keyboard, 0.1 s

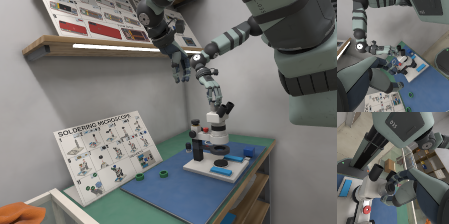R 175 121 770, -1 100 1, 27 2 -96, 40, tips 13 13 105, 20 65 106, 5 65 105, -8 34 55. L 40 6 593, 1 100 0, -59 1 -81, 30, tips 12 -18 105, 20 -60 105, 5 -61 105, -9 -34 55. Base. Camera 420, -2 18 98, 99 11 0

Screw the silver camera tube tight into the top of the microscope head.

R> w1
